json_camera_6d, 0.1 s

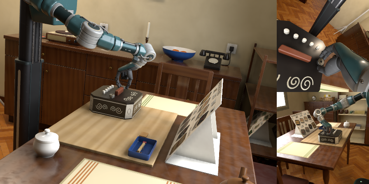R -79 -33 1657, -12 95 29, -90 -23 36, 27, tips 15 25 124, 24 67 126, 6 68 125, -10 40 66, -22 39 59. Base. Camera 1321, 13 -95 -28
{"arm": {"position": [-0.079, -0.033, 1.657], "rotation": [-0.409, 0.216, -0.887, -0.904, -0.227, 0.362], "gripper": 0.027, "thumb": [0.015, 0.025, 0.124], "index": [0.024, 0.067, 0.126], "middle": [0.006, 0.068, 0.125], "ring": [-0.010, 0.040, 0.066], "little": [-0.022, 0.039, 0.059]}, "base": [0.000, 0.000, 0.000]}

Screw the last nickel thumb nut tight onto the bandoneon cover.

{"arm": {"position": [-0.080, -0.033, 1.656], "rotation": [0.046, 0.291, -0.955, -0.990, -0.113, -0.082], "gripper": 0.019, "thumb": [0.015, 0.029, 0.124], "index": [0.024, 0.061, 0.126], "middle": [0.006, 0.063, 0.125], "ring": [-0.010, 0.040, 0.066], "little": [-0.021, 0.039, 0.059]}, "base": [0.000, 0.000, 0.000]}
